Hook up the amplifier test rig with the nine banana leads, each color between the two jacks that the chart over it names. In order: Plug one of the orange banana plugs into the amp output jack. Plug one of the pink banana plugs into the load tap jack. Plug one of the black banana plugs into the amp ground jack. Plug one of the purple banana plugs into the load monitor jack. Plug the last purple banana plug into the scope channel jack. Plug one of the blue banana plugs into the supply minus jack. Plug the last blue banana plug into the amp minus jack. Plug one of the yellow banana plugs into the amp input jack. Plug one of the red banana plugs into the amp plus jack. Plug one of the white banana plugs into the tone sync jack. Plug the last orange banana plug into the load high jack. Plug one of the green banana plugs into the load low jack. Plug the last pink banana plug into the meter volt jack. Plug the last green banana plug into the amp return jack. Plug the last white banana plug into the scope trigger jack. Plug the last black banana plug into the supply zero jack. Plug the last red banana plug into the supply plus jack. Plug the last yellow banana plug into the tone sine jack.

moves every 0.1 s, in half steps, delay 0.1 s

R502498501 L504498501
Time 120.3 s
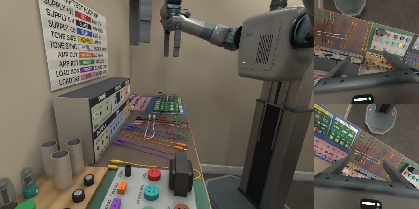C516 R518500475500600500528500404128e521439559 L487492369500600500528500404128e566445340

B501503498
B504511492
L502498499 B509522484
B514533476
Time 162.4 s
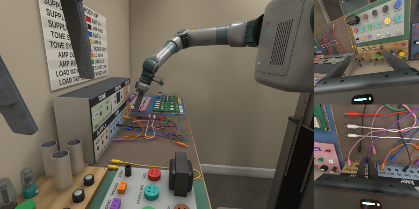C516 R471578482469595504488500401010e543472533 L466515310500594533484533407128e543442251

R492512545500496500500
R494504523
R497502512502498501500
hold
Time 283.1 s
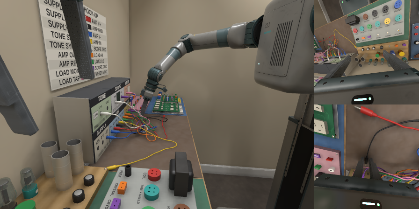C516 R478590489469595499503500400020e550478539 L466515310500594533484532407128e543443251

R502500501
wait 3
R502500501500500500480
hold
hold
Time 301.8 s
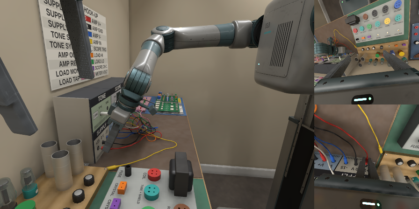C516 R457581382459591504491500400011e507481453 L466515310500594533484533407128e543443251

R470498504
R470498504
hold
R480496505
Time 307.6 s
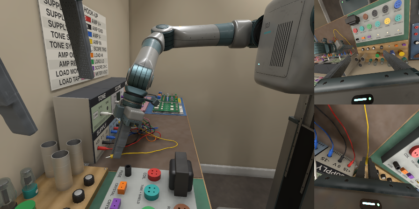C516 R469577372471595487543500410011e507479455 L466515310500594533484533407128e543443251

R523374560501522498500
R522374562501524498500
R520376564501524498500
R516384562500524500500
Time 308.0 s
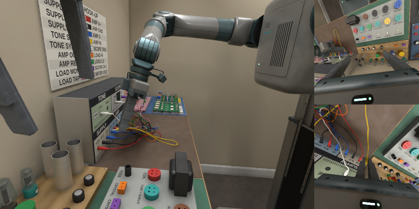C516 R472557382470595490532500405011e508463465 L466515310500594533484533407128e543443251

R505414566500526500500
R491448570500530500500
R475484582501538498500
R462508593501542498500
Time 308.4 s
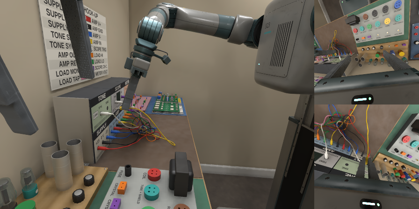C516 R473544392469595495517500401011e511452473 L466515310500594533484533407128e543443251

R457528590500540500500
R458538576500532500500
R467534553499522502500
R478524533500514500500
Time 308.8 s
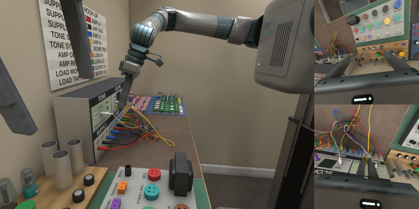C516 R466548406469595501496500400011e512454481 L465515310500594533484533407128e543443251

R486512519
R493504511
hold
hold
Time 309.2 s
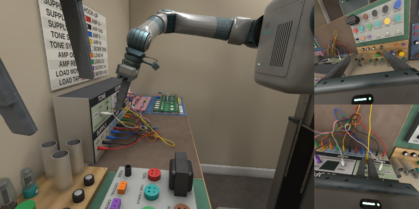C516 R463551409470595503491500400011e512457482 L466515310500594533484533407128e543443251

hold
R499500502
R495500503
R489500503501500498500
R481498503
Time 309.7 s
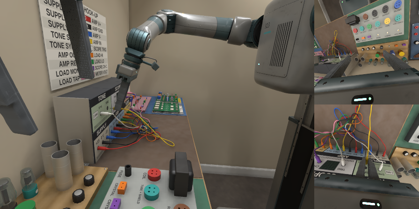C516 R463551409470595502492500400011e512457482 L466515310500594533484533407128e543443251

R476498504
R474498503
R474498503
R470498504
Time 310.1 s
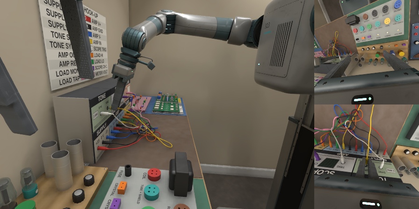C516 R459551409471596503491500400011e512458481 L466515310500594533484533407128e543443251

R465498505
R467500506e497502489
R467500506
R474500505
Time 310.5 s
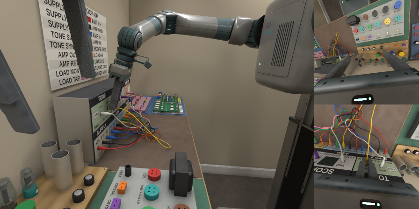C516 R457551409473596503492501400011e511459480 L466515310500594533484532407128e543443251

R491500504
R501500502
R503500503
hold
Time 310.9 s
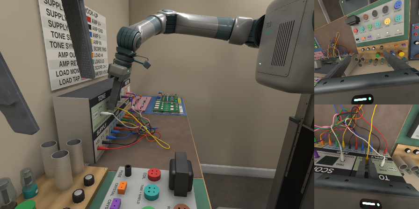C516 R457551409472596503491501400011e511458479 L466515310500594533484533407128e542443252

R503498503
hold
R503498503499500502500
hold
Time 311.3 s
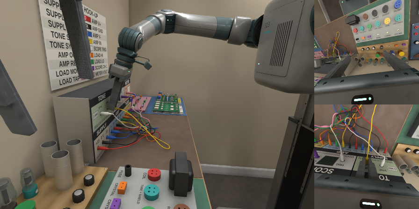C516 R457551409471596503491500400011e511458480 L465515310500594533484533407128e543443251

hold
hold
hold
R504498501500500500514
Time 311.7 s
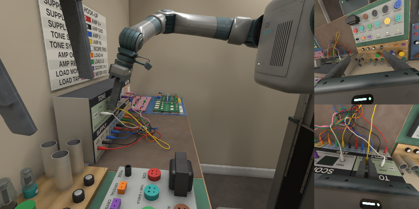C516 R457551409470595503492500400011e511457480 L465515310500594533484533407128e543443251

hold
hold
hold
R502494501
R508478502
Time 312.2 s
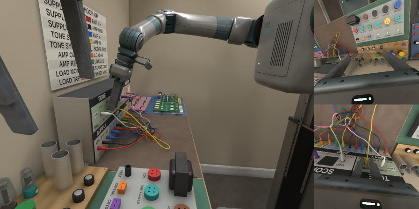C516 R457551409470595503492500400025e511457480 L466515310500594533484533407128e543443251

R516454502
R533426507
R553410512
R578412526
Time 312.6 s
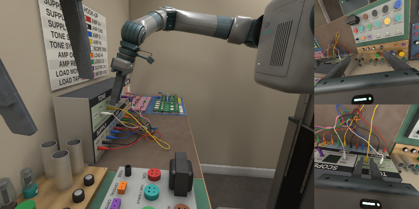C516 R460544410470595503492500400025e512454482 L465515310500594533484533407128e543443251

R595424541
R608440553
R615452559e541450569
R618460562500502500500
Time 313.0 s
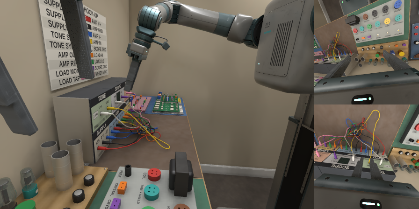C516 R474532415469595502492500400025e517444491 L466515310500594533484533407128e543443251

R616464559
R605468554
R589472545
R563480534
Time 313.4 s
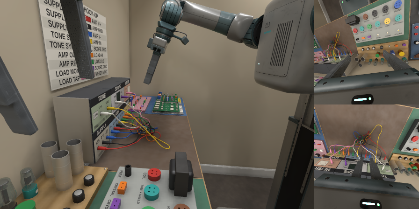C516 R492526424469595502491500400025e525437502 L466515310500594533484533407128e543443251

R542488522
R523494513
R514496508
hold
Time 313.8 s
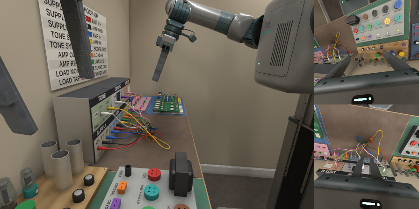C516 R499524427469595503491500400025e528435506 L466515310500594533484533407128e543443251

R505498504
hold
hold
hold
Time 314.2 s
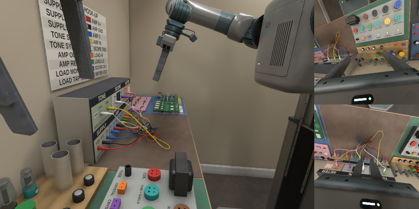C516 R499524427469595503491500400025e529435507 L466515310500594533484533407128e543443251

hold
R502500501
hold
hold
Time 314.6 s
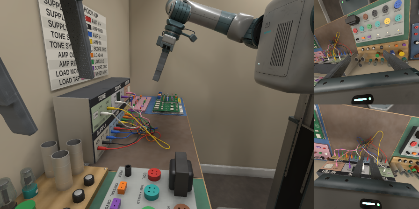C516 R499524427470595503491500400025e529435506 L466515310500594533484533407128e543443251

done
